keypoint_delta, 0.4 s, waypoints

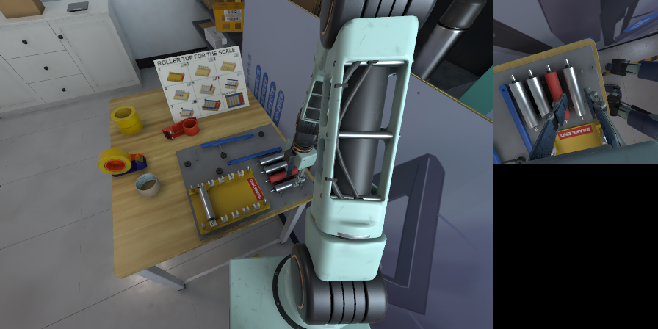R 176 658 427, 1 100 0, 38 0 -92, 41. Camera 735, 0 80 60, 100 0 0

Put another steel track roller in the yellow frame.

R498536500500499498501499499
